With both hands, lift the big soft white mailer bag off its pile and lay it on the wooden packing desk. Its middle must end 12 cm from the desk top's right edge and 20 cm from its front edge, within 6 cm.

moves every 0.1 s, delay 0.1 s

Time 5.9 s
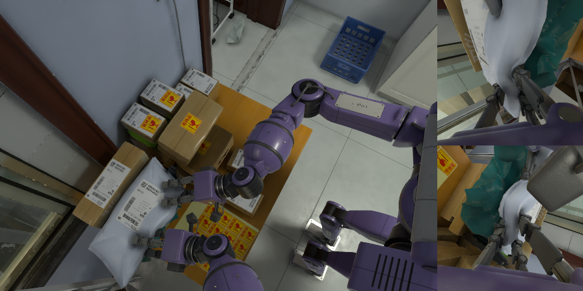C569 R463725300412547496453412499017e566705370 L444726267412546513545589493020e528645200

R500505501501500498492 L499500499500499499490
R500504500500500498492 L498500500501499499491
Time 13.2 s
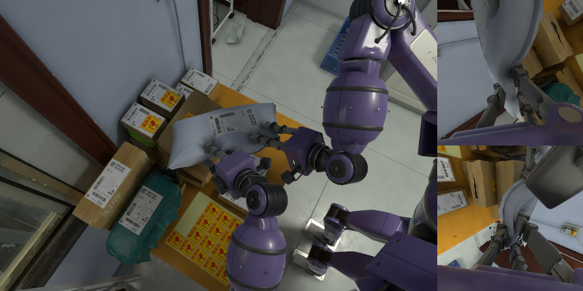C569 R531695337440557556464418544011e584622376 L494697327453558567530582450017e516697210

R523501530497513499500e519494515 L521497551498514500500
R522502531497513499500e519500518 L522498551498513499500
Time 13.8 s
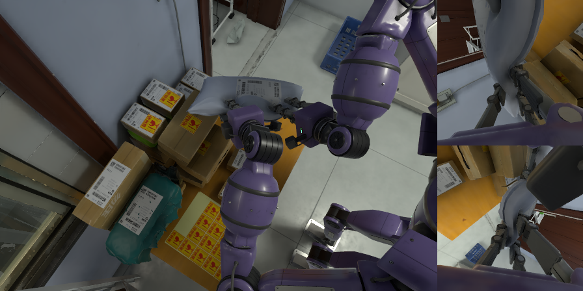C569 R546697359461562568480422559011e597619387 L508698361476563574512577438017e511697241

R520520526497512500500e512507513 L524518543497512500500
R518529524496510500500 L523526539497511500500
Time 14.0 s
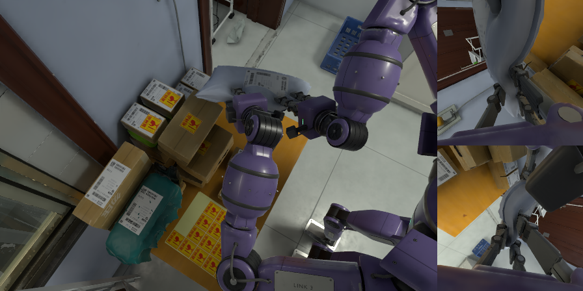C569 R551699365467563570487423563011e601619389 L513701372482564575505576435017e512697251

R516536519496508500500 L520534532497509501500
R514543513497506500500 L518541524497506501500
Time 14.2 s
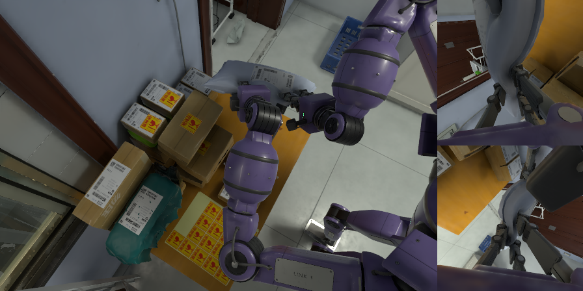C569 R555706371473565571493425566011e603622393 L519707381489567574499574433017e513698258

R511549505497504500500e487532508 L513547512498503500500
R508553499497501501500e482534504 L509550503498501500500
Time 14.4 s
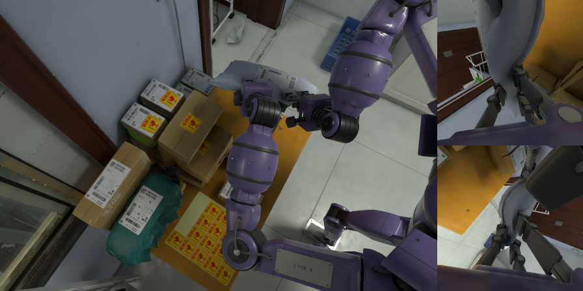C569 R559715375477567571497427568011e602628396 L523716386492569572494572431017e515701263

R506554496497499501500e480536501 L507551498498500500500
R505555495e480539500 L506552497498500500500e506514497
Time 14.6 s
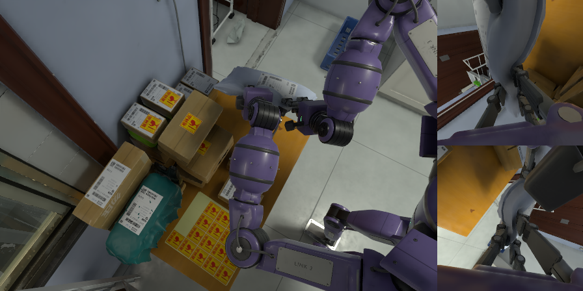C569 R561726375478568570499428569011e599636396 L525728387493570571492571430017e518707263

R505555495498499500500e481542499 L506552497e513525494
R504555495497499500500e484542498 L504551497499499500500e518531495
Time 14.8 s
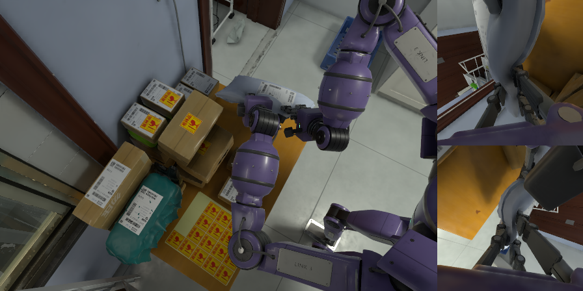C569 R562738375478569569500429570011e594644396 L526740387493571570492570429017e519710261

R504554495e487542497 L505551497499499500500
R504550495498498500500e493544499 L504546498499499501500
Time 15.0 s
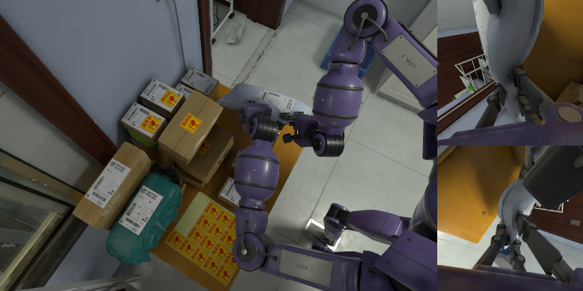C569 R563750374478569569500430571011e591653396 L527752386493572569492569428017e523718260

R504546495e496542499 L504542499
R503541496e496535496 L503537499
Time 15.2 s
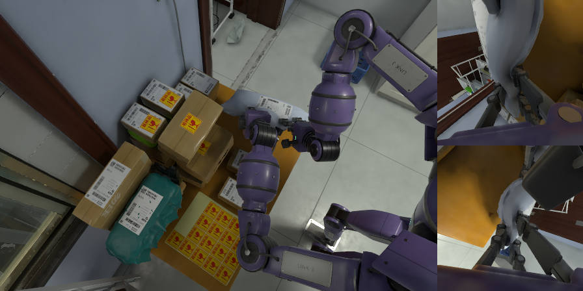C569 R564761374478570568500430572011e589663395 L528762386492572569491568428017e526722259

R501534496 L502530499
R501529496 L501526499
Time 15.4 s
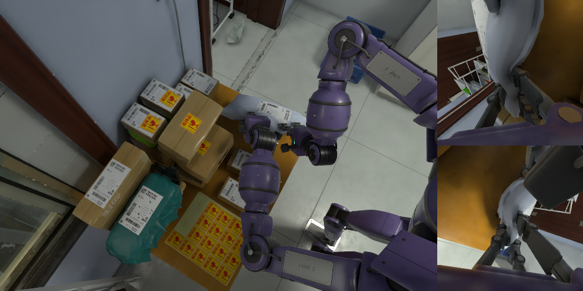C569 R565769374477570568500430572011e588671395 L529771385492572569491568427017e529726259

R501523496 L501520499
R501517497 L501514500
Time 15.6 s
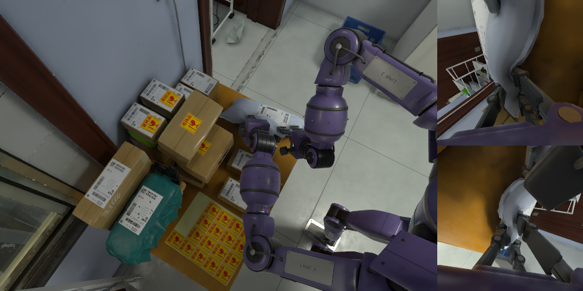C569 R566776373477570568500431572011e587676394 L529777385492572569491568427017e531728259

R500511497 L500507500
L500502500
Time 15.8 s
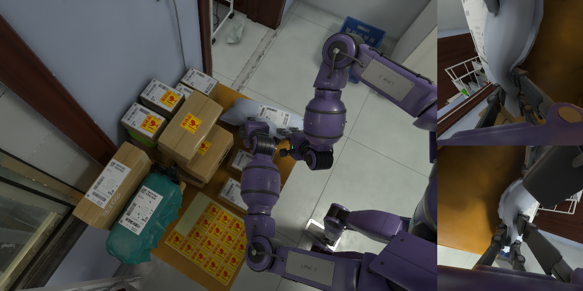C569 R566779373477570568500430572011e587678393 L530780385492572569491568428017e532729258

hold
hold
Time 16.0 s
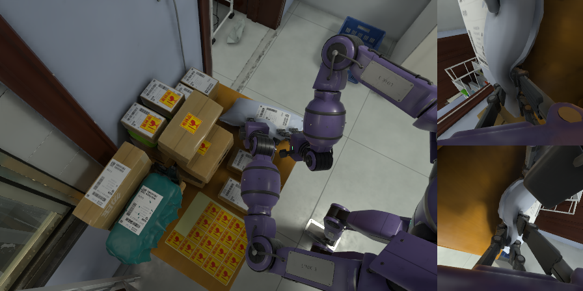C569 R566780373477570568500430572011e587679393 L530781385492572569491569428017e532729258

R499502498499499500540 L500500501499499499540
R499502498499499500540 L500500501499499499540
R500503498499499499540 L500499501499499500540
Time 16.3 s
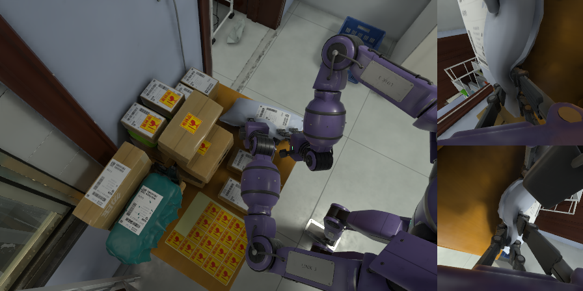C569 R566780373477570568501430572011e587679393 L530781385492572569491568428017e532729258

R500503498499499499540 L500499500499500500540
R499502498499499500540 L500500500500500499533
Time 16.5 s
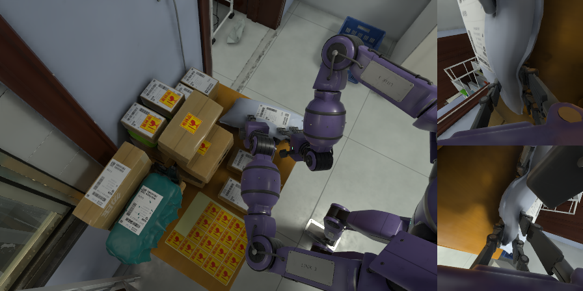C569 R566780373477570568500431572029e587679393 L530781385492572569491568427047e532729259

R498501499499499500538
hold
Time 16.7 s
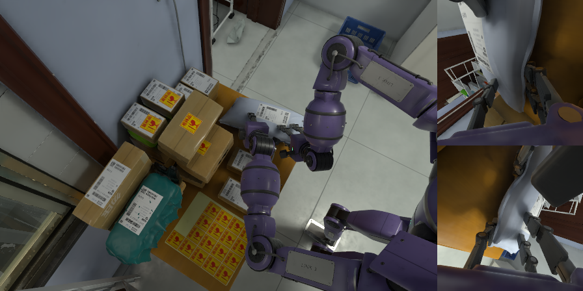C569 R566780372477570567500431572051e587680393 L530781385493572569491568428057e532729258

hold
hold
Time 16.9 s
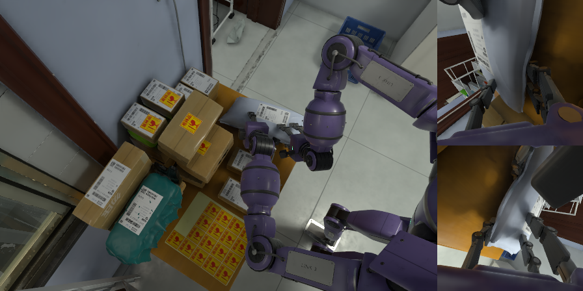C569 R566780372477571567499431573067e587679393 L530781385493572569492568428072e532729258

hold
R501497496 L501496496
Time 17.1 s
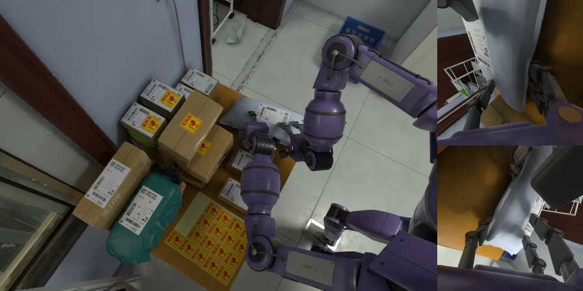C569 R566780372477571567499431573073e587679393 L530781385493572569492568427073e532729258

R504492489498500499500 L502490489
R505485483497500499500 L502483483
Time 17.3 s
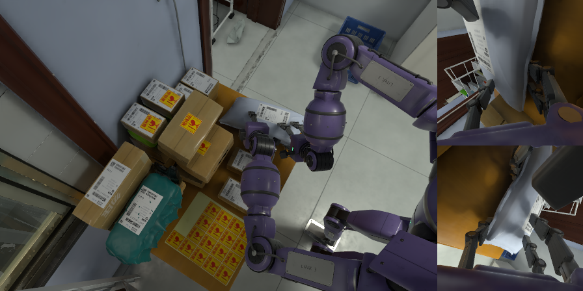C569 R566779371477571566499432573073e587679393 L530780384493572569492568427073e532729258

R506479480498500499500e493489496 L502477480
R506473478498500499500e491486495 L502469480
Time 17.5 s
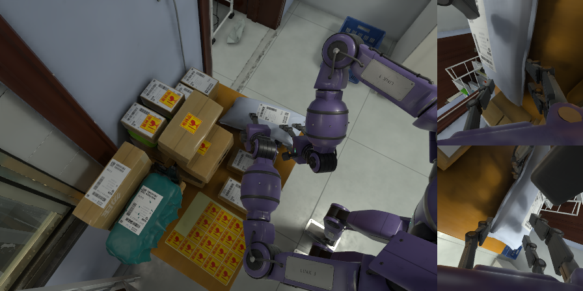C569 R568775367477573565499433575073e587678393 L531776379492572569492568427073e530729254

R505466478498500499500e493483496 L502462480
R504464480e493481496 L502460482499500500500
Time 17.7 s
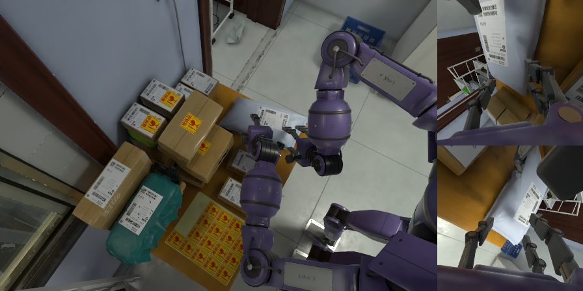C569 R569769362478574563498435576073e585675392 L531768375492572569492568428073e528727250

R502465484499501500500e493478494 L502461486
R501470488e490473491 L502467489
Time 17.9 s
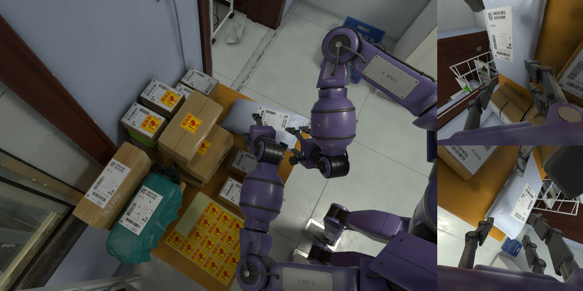C569 R570761358478575563498435576073e583670391 L532759371492572569492568427073e525724246

R501475492e490472490 L501472492
R500483494 L500481495
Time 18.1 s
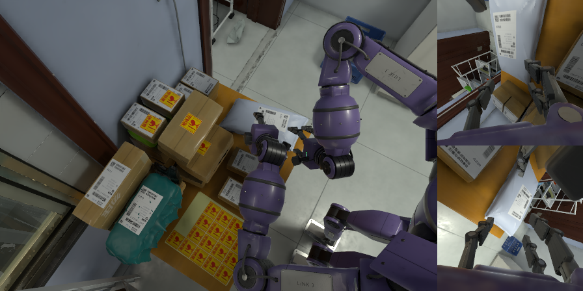C569 R570754355478575562498436577073e581664389 L532752369492573568492568427073e523720245

R500493497 L500491498
hold
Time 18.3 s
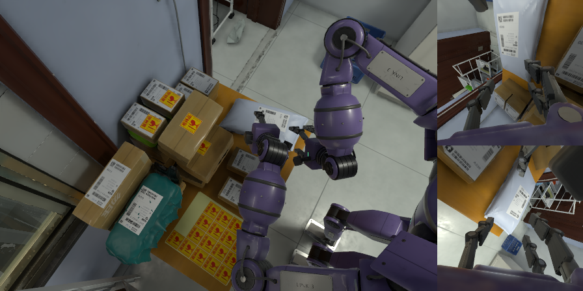C569 R570751354478575562498436577073e580660387 L532749368492573568492568427073e521718244

hold
hold
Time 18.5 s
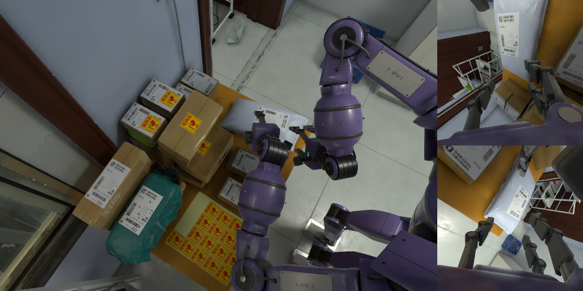C569 R570751354478575562498436577073e580660387 L532748368492573568492568427073e521718244

hold
hold
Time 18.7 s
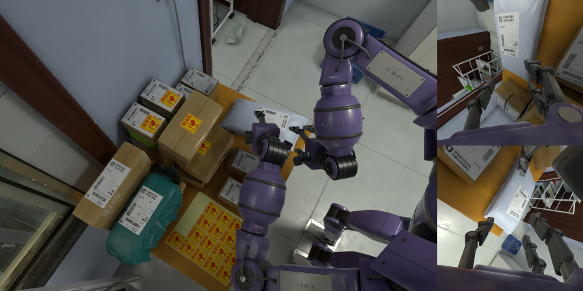C569 R570751354478575562498436577073e580660387 L532748368492573568492568427073e521718244

hold
hold
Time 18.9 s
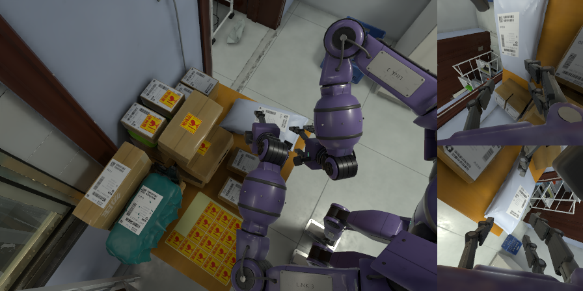C569 R570751354478575562498436577073e580660387 L532748368492573568492568427073e521718244

hold
hold
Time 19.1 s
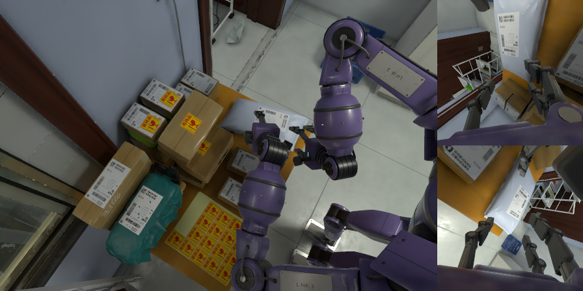C569 R570751354478575562498436577073e580660387 L532748368492573568492568427073e521718244

done
